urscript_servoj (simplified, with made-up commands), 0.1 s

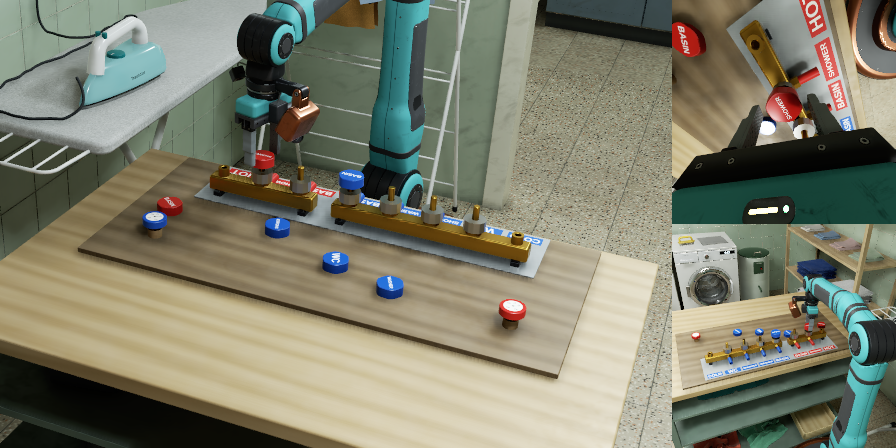R joints 1 -5 107 0 78 -85, 600 -13 120, 0 0 -100, -99 11 0, 63. Base. Camera 2171 1005 1004, -77 -42 -48, -50 86 6
servoj([0.0245, -0.0907, 1.8722, 0.0003, 1.3573, -1.4900])
rq_move(109)
set_base([0.000, 0.000, 0.0000])

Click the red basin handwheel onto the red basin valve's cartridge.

servoj([0.0456, -0.0727, 1.8103, 0.0004, 1.4022, -1.4981])
set_base([0.000, 0.000, 0.0003])
